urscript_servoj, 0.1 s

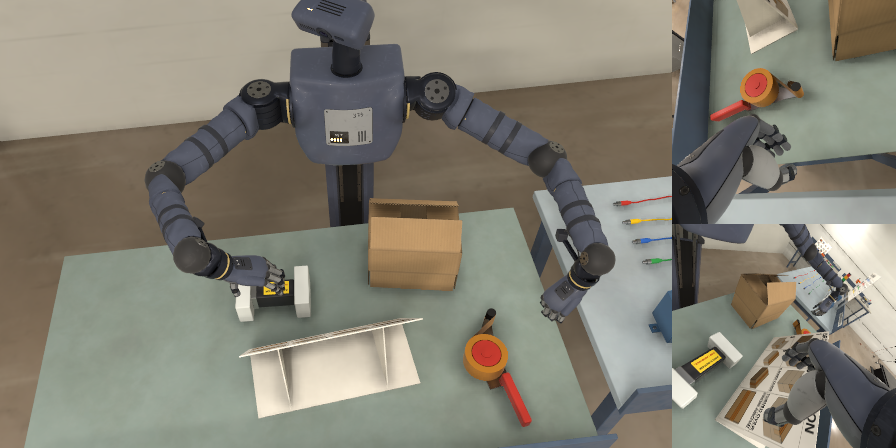R joints 87 45 -71 72 120 -95 -73, 553 -226 1097, 0 1 -100, -28 96 1, 78, tips 15 1 124, 21 93 125, 4 93 125, -12 94 122, -27 95 107. L joints 56 60 -50 61 85 -89 -66, 512 515 906, -25 32 -91, -39 83 40, 23, tips 15 -28 125, 21 -66 126, 4 -65 126, -13 -66 122, -28 -68 110. Torso joints 721. Base. Camera 1306 -8 2273, -62 -2 -79, 2 100 -4
servoj([1.5152, 0.7769, -1.2468, 1.2644, 2.0944, -1.6630, -1.2692]) # right
rq_move(49) # right
set_thumb([0.015, 0.001, 0.124]) # right
set_index([0.021, 0.093, 0.125]) # right
set_middle([0.004, 0.093, 0.125]) # right
set_ring([-0.012, 0.094, 0.122]) # right
set_little([-0.027, 0.095, 0.107]) # right
servoj([0.9718, 1.0452, -0.8740, 1.0733, 1.4839, -1.5577, -1.1580]) # left
rq_move(195) # left
set_thumb([0.015, -0.028, 0.125]) # left
set_index([0.021, -0.066, 0.126]) # left
set_middle([0.004, -0.065, 0.126]) # left
set_ring([-0.013, -0.066, 0.122]) # left
set_little([-0.028, -0.068, 0.110]) # left
set_torso([0.721])
set_base([0.000, 0.000, 0.0000])

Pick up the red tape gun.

servoj([1.5149, 0.7815, -1.2457, 1.2723, 2.0956, -1.6616, -1.2662]) # right
rq_move(48) # right
set_thumb([0.015, 0.001, 0.125]) # right
set_index([0.021, 0.094, 0.125]) # right
set_middle([0.004, 0.094, 0.125]) # right
servoj([0.9683, 1.0511, -0.8728, 1.0842, 1.4860, -1.5563, -1.1532]) # left
rq_move(196) # left
set_middle([0.004, -0.065, 0.125]) # left
set_little([-0.028, -0.068, 0.109]) # left
set_base([0.040, -0.002, -0.1066])
